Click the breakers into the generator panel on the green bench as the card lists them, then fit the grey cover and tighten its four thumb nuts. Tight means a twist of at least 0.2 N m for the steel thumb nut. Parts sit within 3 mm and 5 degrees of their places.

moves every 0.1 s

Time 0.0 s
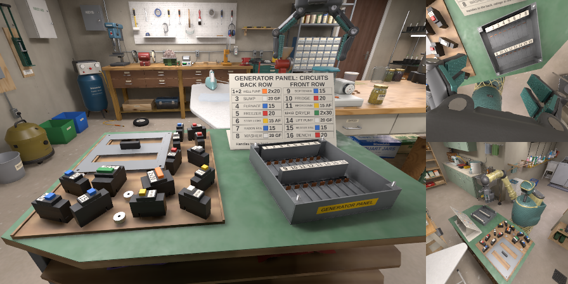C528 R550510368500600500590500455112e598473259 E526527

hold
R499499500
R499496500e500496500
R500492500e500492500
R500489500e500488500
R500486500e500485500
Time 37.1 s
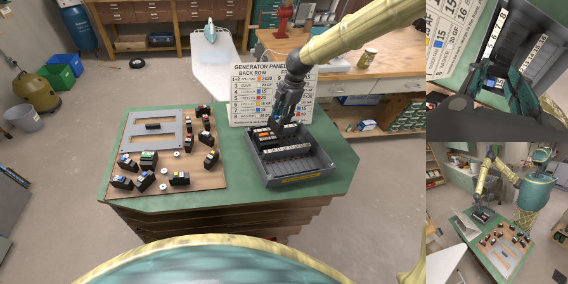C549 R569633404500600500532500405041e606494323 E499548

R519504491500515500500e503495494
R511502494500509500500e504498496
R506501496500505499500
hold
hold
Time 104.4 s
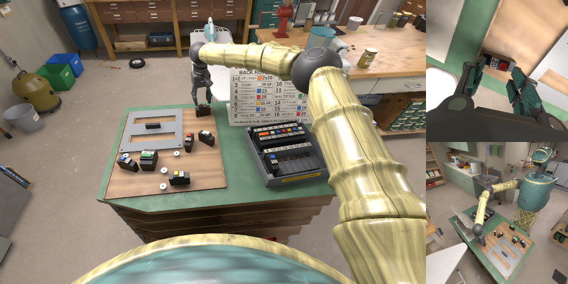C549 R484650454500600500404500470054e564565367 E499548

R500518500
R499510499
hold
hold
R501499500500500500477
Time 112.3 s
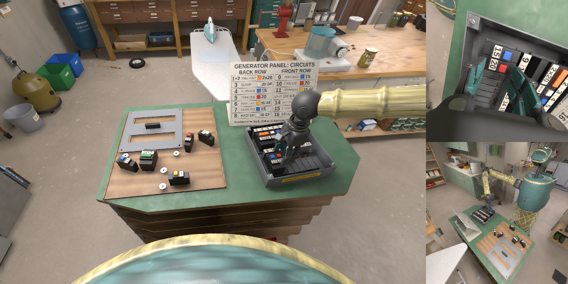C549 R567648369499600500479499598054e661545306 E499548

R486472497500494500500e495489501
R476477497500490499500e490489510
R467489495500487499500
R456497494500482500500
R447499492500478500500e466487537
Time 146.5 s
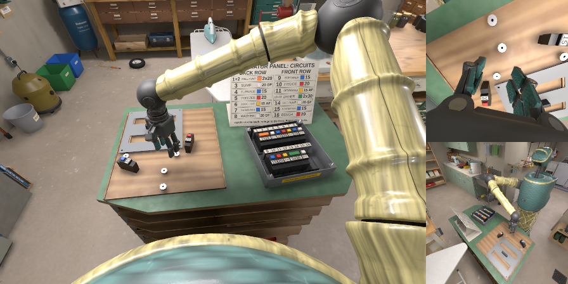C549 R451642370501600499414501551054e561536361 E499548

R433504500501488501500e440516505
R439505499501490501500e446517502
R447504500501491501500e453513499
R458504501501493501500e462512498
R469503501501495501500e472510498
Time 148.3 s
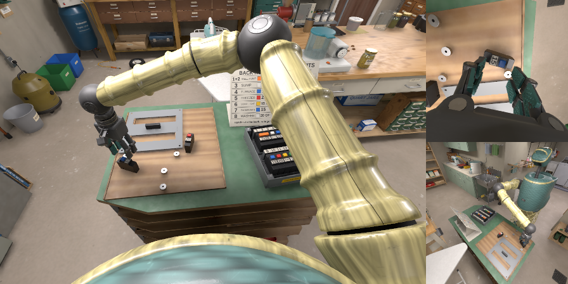C549 R413645369500600500405500531054e526546361 E499548

R500501500
R501508499
R501517499500501501500
R501521499e499512503
R501519500500501500500e498513503
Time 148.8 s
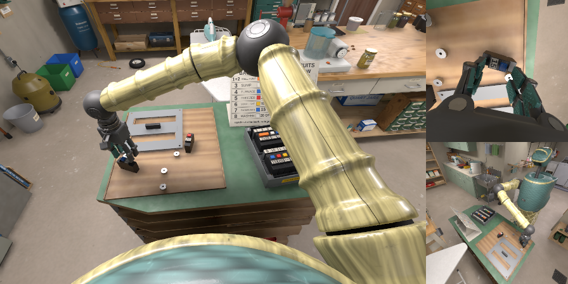C549 R413652369500600500405500532054e526550362 E499548

R500512500
hold
hold
R500499499501500500477
R500500500
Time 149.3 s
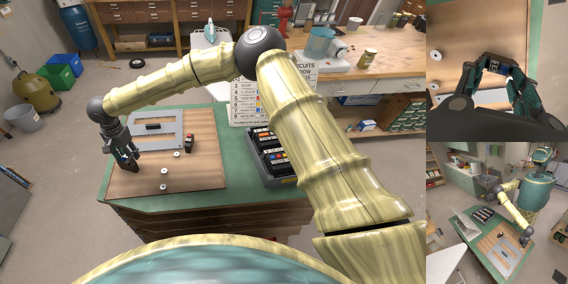C549 R413655369500600500405500532052e525552362 E499548

R500500500500500500500
hold
hold
hold
R500493500
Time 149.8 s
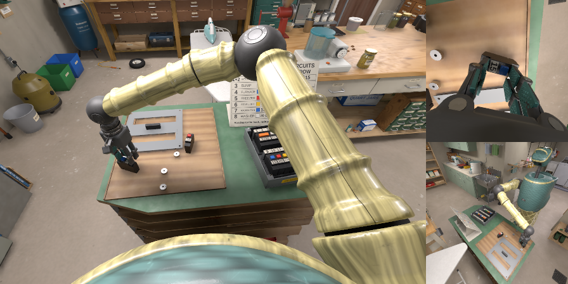C549 R413655369500600500405500532041e525552362 E499548

R500484500
R500468500e506483497
R501455499e509478496
R506451499500501500500e513475496
R512456499500502500500e517475496
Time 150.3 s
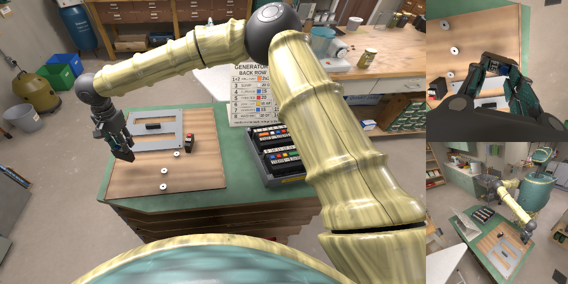C549 R415637369499600501406499533041e530541360 E499548

R522471500499503500500e523480498
R532486501499505499500e530486500
R543495502499507499500e540489501
R553499501499509500500e549490500
R563499502500510500500e558490498
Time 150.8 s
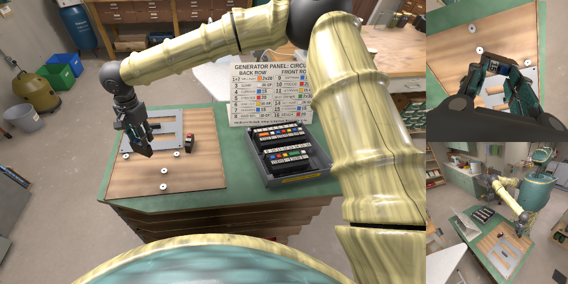C549 R438628370499600500411499545041e549533360 E499548

R570499502500511500500e564489494
R574500501499512499500e567489490
R574500501499512499500e567491486
R574500502499512499500e568494483
R575500502499512499500e568496479
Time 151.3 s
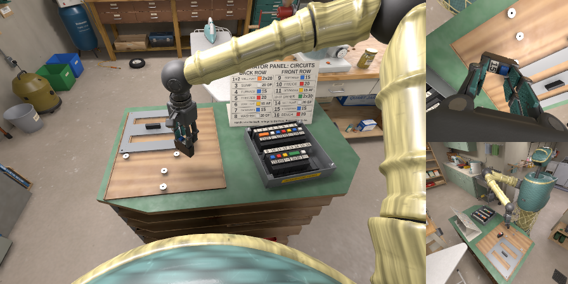C549 R478628371499600500423499564041e586528354 E499548

R575500502499512499500e567497475
R574500502500512499500e566500471
R574499502500512499500e565502467
R574500502499512499500e565505463
R574500502499512500500e561507460
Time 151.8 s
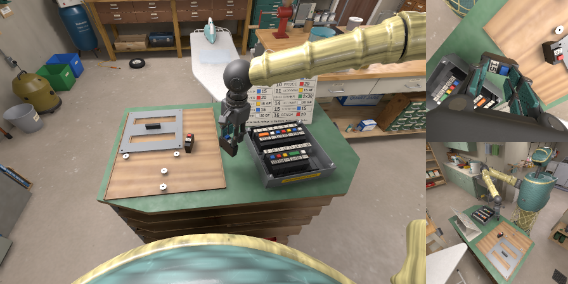C549 R520628373499600500440499580041e624528337 E499548

R574501502500512499500e559510457
R574501502500512499500e556513454
R574503502500512499500e552517452
R574504503500512499500e548519451
R574505503500512499500e544522451
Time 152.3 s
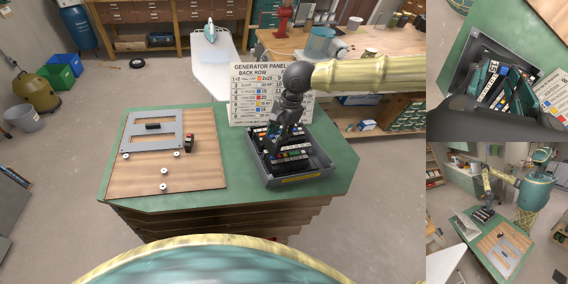C549 R557630374499600500457499590041e654537311 E499548

R571506503500512499500e538523453
R567507502499511499500e531522457
R559507502499509499500e525522463
R549506503500508499500e519518469
R538505502500507499500e513514477
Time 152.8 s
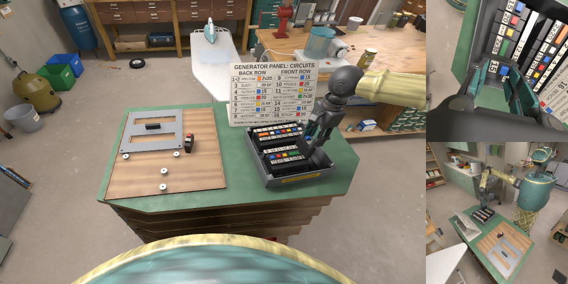C549 R593634375499600500477500597041e671549288 E499548

R528502502500505499500e509511484
R517501501
R508501500500501499500
R503500501
hold
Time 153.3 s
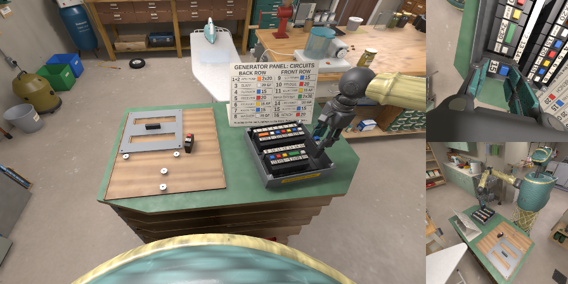C549 R600635375500600500480500598041e674553283 E499548

hold
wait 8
R499510500
R499522500501501500500
R499528500
R499528500
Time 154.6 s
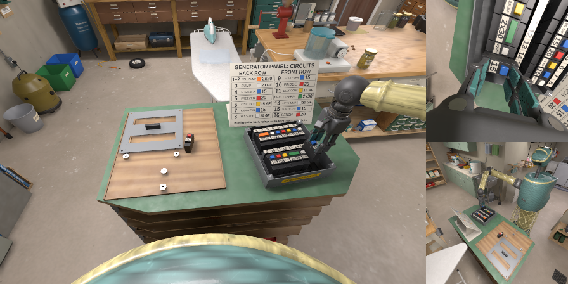C549 R600643375500600500481500598041e674554285 E499548

R499523500
R498517500
R498514499e499506504
R499512499
R500513500
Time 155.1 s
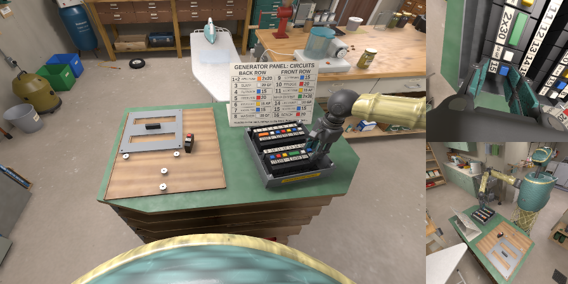C549 R600653375500600501481499598041e673556288 E499548

R499511500
R499510500
R499509500
R499503500
R499497500
